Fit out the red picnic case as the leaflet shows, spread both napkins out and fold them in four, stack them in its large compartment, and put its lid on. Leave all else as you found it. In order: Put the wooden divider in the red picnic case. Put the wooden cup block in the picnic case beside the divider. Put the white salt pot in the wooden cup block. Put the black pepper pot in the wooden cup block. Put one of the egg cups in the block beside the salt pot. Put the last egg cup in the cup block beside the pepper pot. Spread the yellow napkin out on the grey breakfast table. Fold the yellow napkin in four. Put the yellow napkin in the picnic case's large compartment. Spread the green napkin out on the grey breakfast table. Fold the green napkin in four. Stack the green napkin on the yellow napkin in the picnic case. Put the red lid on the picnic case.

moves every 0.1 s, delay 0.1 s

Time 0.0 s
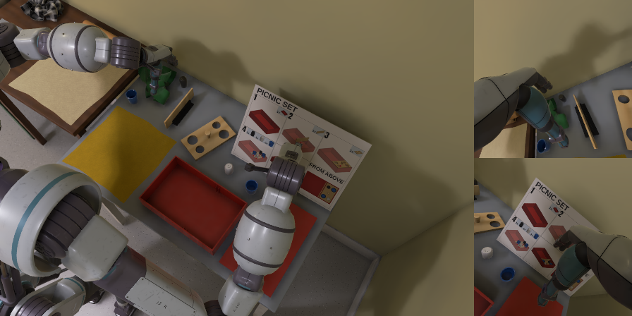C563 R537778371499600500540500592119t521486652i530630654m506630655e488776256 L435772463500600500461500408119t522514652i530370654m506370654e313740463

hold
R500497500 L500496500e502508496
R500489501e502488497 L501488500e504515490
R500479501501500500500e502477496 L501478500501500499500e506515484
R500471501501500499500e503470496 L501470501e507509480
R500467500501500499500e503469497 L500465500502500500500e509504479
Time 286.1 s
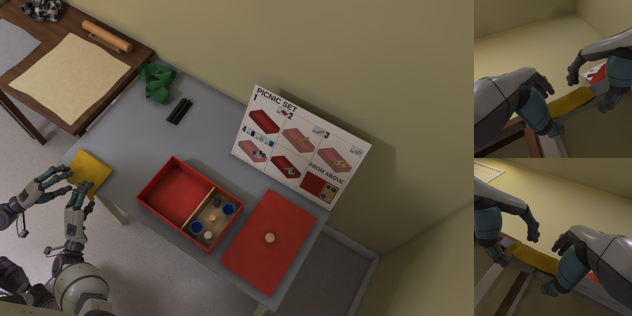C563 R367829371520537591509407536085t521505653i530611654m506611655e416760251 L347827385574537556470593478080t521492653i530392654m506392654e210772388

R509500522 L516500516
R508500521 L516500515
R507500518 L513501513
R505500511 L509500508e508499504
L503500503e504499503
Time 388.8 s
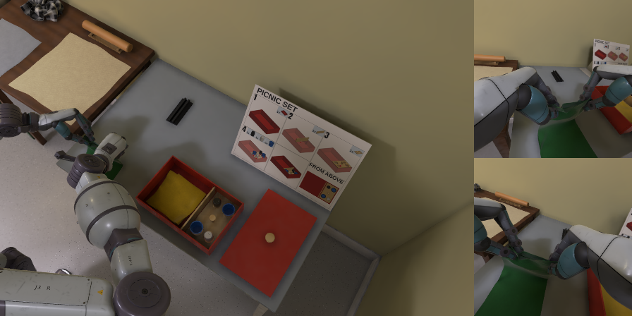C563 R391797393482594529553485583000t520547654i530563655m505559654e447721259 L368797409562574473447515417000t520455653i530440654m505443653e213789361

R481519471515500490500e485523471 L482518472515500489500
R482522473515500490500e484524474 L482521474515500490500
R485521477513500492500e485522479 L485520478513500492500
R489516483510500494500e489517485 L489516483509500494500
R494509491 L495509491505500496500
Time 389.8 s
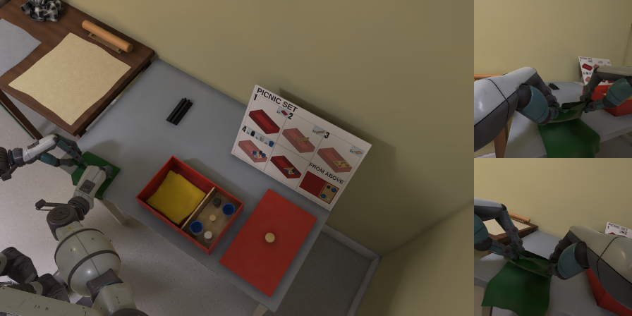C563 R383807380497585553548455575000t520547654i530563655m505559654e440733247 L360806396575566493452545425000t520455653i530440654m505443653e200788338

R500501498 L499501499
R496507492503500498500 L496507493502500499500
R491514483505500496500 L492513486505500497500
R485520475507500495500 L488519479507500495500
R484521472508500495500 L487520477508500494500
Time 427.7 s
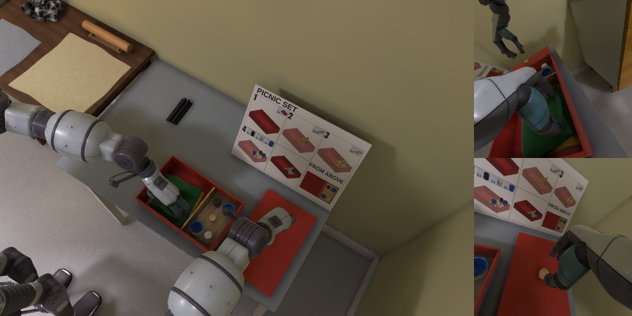C563 R528799330500600500582500557047t521525653i530591655m506591655e435727226 L442815355499600493413503550068t521486653i530398655m506398655e313745403

L492495489497498503500
L496488495
L498479501500499500500e499489510
L499472507502500499500
L498466511504500498500
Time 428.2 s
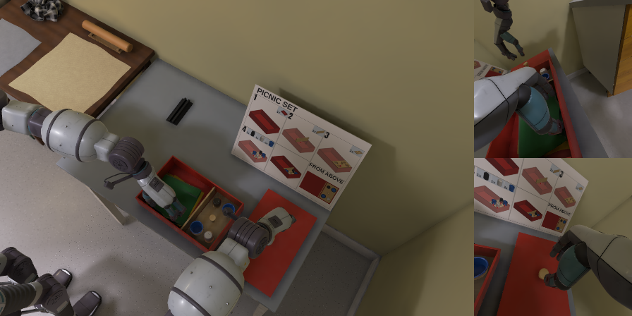C563 R528798329500600500582500557047t521525653i530591655m506591655e435727226 L439808353498600491412502548068t521486653i530398655m506398655e311742407

L498461513505500498500
L498461514505500498500
L498466512504500498500
L499478507503500499500
L499490504
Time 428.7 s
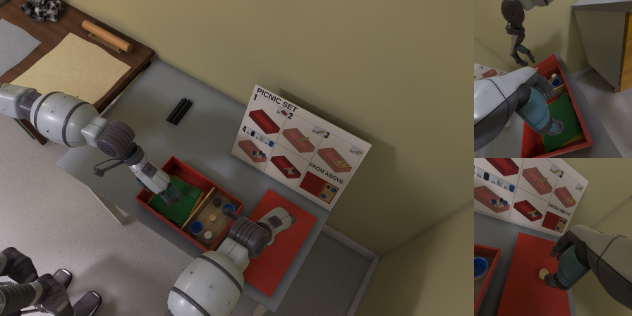C563 R528799330500600500582500557047t521525653i530591655m506591655e435727226 L438791359501600499412502548068t521486653i530398655m506398655e310735414

hold
L500500500
hold
hold
hold
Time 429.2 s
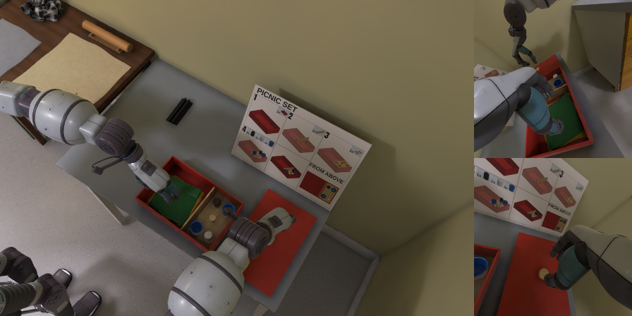C563 R528798330500600500582500557047t521525653i530591655m506591655e435727226 L438790359501600499412501548068t521486653i530398655m506398655e310734414

R500513499 L489498505500499500500e490497509
R500526497500501500500 L478495511500497500500
R498537497 L464492519500495500500
R499535499 L455491522500494501500
R499530500 L450489525500493501500
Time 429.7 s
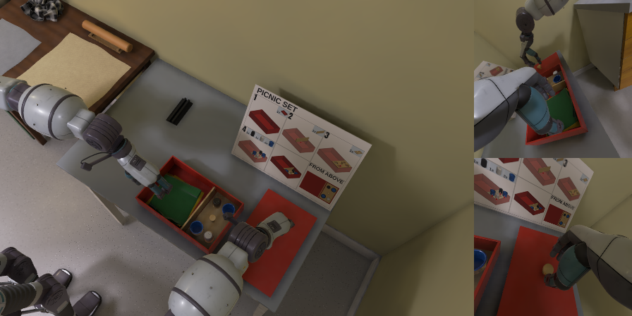C563 R528811328499600500583501556047t521525653i530591655m506591655e433733228 L426787365501600500410501543068t521486653i530398655m506398655e298734422

R500521501 L450489525500493501500e450496526
R500512500 L450489525499493501500e450495524
L450489525500493501500e449494521
L450490524500493501500e449495518
L452489523500493501500
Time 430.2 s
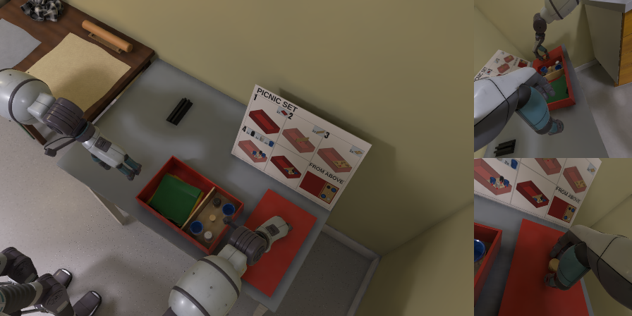C563 R528816329500600500583500556047t521525653i530591655m506591655e432737230 L401782377501600500405501531068t521486653i530398655m506398655e272732433

L461492519499494502500
L472494514500496501500
L486496508500498501500
L495499503
hold
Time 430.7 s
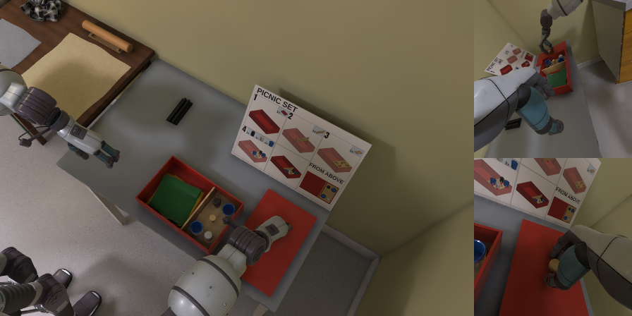C563 R528816329500600500583500556047t521525653i530591655m506591655e432737230 L388779383501600500403501525068t521486653i530398655m506398655e258730436

hold
hold
hold
Rt500502500i500498500m500498500
Rt500505500i500495500m500495500
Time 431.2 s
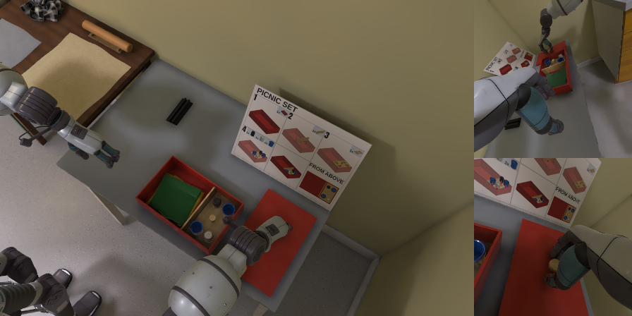C563 R528816329500600500583500556046t521525653i530591655m506591655e432737230 L388779383500600500403500525068t521486653i530398655m506398655e259730436

Rt500505500i500495500m500495500
Rt500504500i500495500m500495500
Rt500504500i500495500m500495500
Ri500495500m500495500
Rt500504500i500494500m500495500
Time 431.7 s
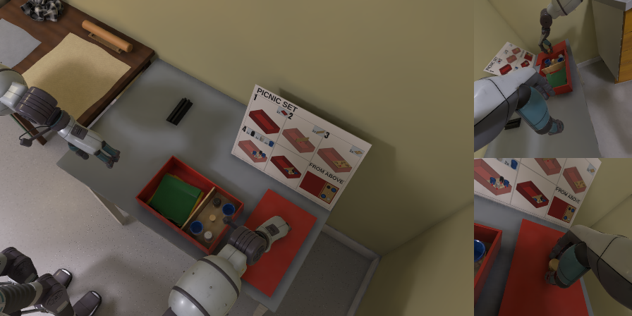C563 R528816329500600500583500556031t522531653i530583655m506583655e432737230 L388779383500600500403500525068t521486653i530398655m506398655e259730436

Rt500504500i500494500m500495500
Rt500504500i500494500m500495500
Rt500504500i500494500m500495500
Rt500499500i500499500m500495500
Rt500503499i500497499m500499499
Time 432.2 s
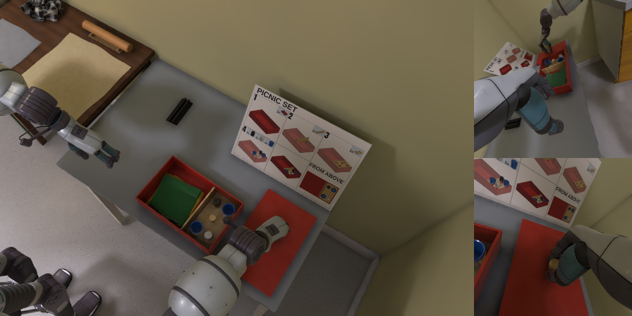C563 R528817329500600500583500556022t522535654i530576655m506576655e432737230 L388779383500600500403500525068t521486653i530398655m506398655e259730436

Rt500510498i500493498m500498499
Rt501517496i500490497m500497498
Rt501515496
Rt502514496i499489496m500495498
Rm500494498
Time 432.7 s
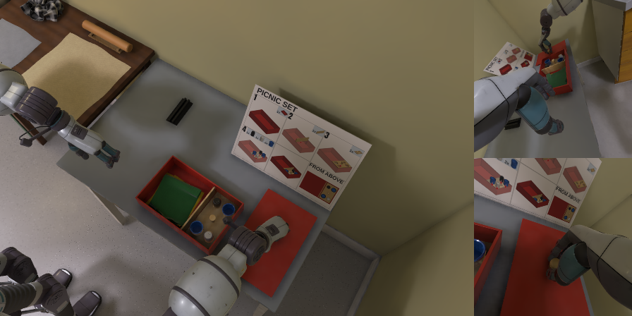C563 R528817329500600500583500556016t521539653i530575655m506575654e432737230 L388779383500600500403500525068t521486653i530398655m506398655e259730436

hold
Rt502514496
hold
R500492500t502515496i500489497
R500480500
R500464500t502516496i500488497
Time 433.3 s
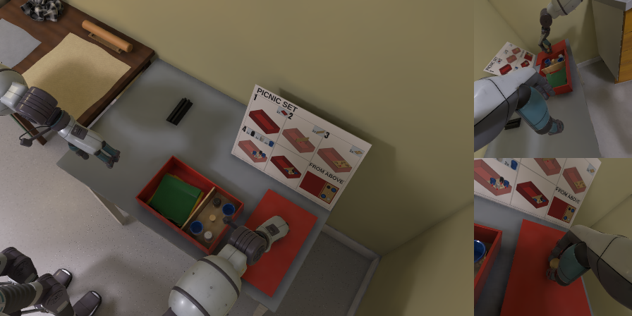C563 R528814329500600500583500556015t521538653i530574654m505574654e433735229 L389779383500600500403500525068t521486653i530398655m506398655e259730436

R499450500
R495449501500497500500 L499500500
R488461505500492500500
R479480509500486500500
R474492512500482500500
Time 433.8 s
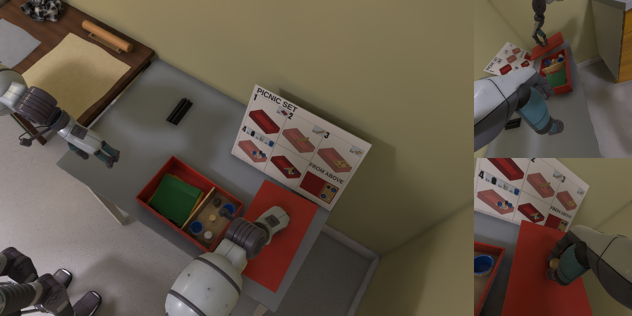C563 R523795330500600500577500564015t521539653i531574655m505574654e435724223 L388779383500600500403500525068t521486653i530398655m506398655e259730436

R471497513500481500500
R470500514500480501500
R470500514500480501500
R470500514500480501500
R470500513500480500500t503516496m501495498
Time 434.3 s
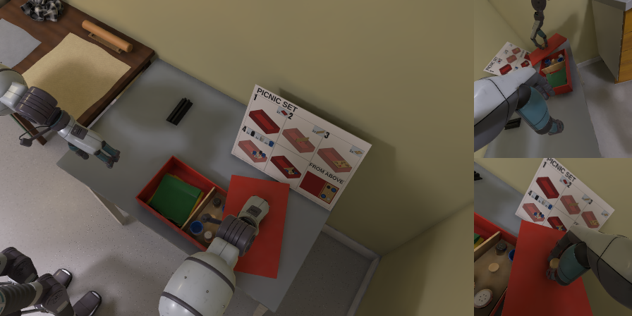C563 R509794337500600500552500586015t521539653i531574655m505574654e436720220 L388779383500600500403500525068t521486653i530398655m506398655e259730436

R469501513500479501500
R470501513500479501500
R470501514500480501500
R470500514500480500500
R469500514500480501500
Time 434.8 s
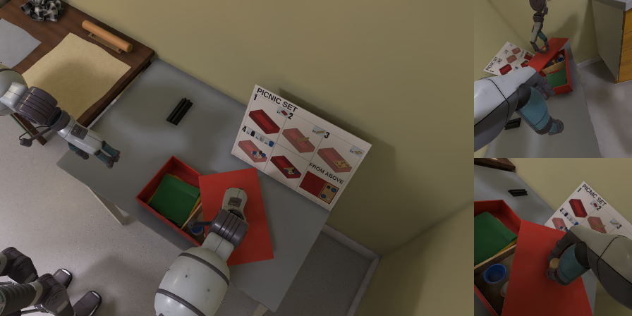C563 R494795343501600500519500598015t521539653i531574655m506574654e436722221 L388779383500600500403500525068t521486653i530398655m506398655e259730436

R470500514500480501500
R470501514500480501500
R470501514500480500500
R470500513500480500500
R470499513500480501500t504516495
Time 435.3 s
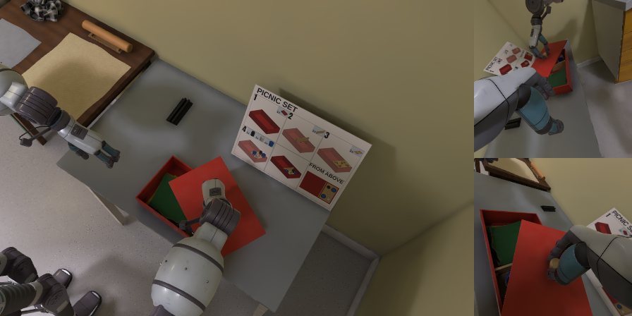C563 R479795350501600500485500599015t521539653i531574655m506574654e435727226 L388779383500600500403500525068t521486653i530398655m506398655e259730436

R470500513500480501500
R470500514500480501500
R471500514500480500500
R474500512500483501500
R479500509500486500500
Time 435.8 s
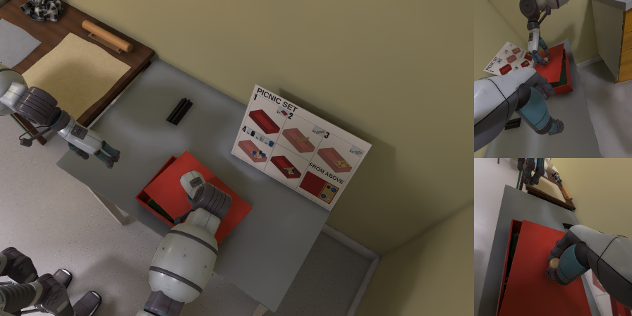C563 R464795356500600500453500588015t523539653i531574655m506574654e435733233 L388779383500600500403500525068t521486653i530398655m506398655e259730436

R486500506500491500500
hold
hold
hold
hold
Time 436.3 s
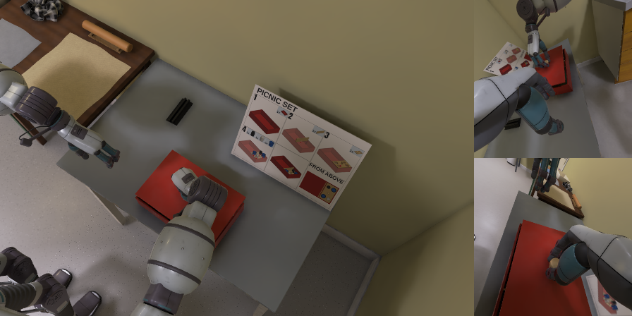C563 R461796358500600500446500584015t523539653i531574655m506573654e436734235 L388779383500600500403500525068t521486653i530398655m506398655e259730436

R499500499499500502500
R499501498498500504500
R499502498497501505500
R499502499497501504500
R499501499
hold
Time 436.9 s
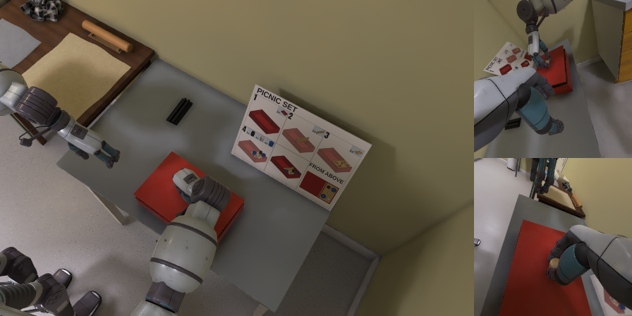C563 R460797357494600497446500584015t523539653i531574655m506573654e436735238 L388779383500600500403500525068t521486653i530398655m506398655e259730436

R500499499500500500500
hold
hold
R501503501499500503500t502515496i498488496
R501506501498499505500
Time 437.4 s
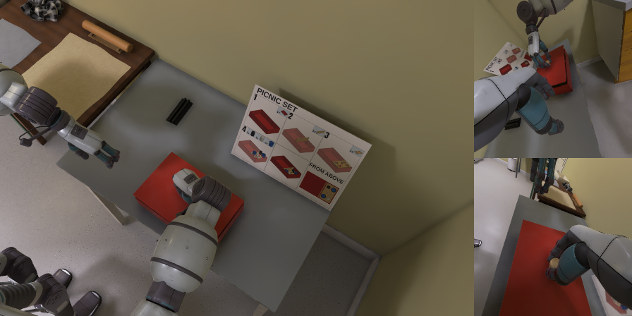C563 R460797357494600496446500584015t523539653i531574655m506573654e436736238 L388779383500600500403500525068t521486653i530398655m506398655e259730436

R501509501
R500508501
R502505500
R503502500
R503503500500500499500
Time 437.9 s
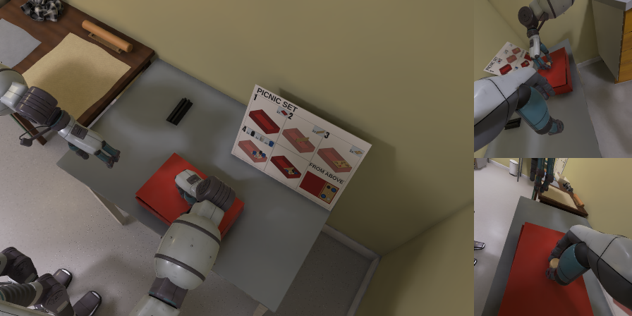C563 R460800357490599495446499584014t523539653i529574655m506572653e435738241 L388779383500600500403500525068t521486653i530398655m506398655e259730436

R501505500
R499507499501500498500
R498508499
R498509499t501516495i500487495m500498499
Rt500517495i500489496
